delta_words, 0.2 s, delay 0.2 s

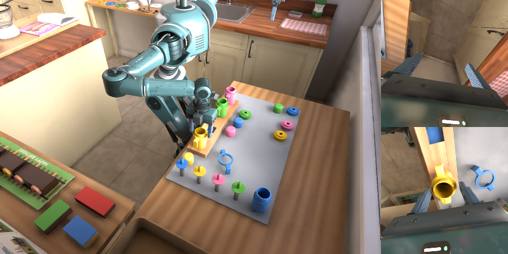R 45 673 705, 0 100 0, 90 0 -44, 69. L 484 450 1458, 0 100 0, 32 0 95, 110. Base. Camera 791, 0 68 74, 100 0 0

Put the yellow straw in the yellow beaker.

R left 2 up 30 near 80 cw 2 close 43 L right 0 B500500500
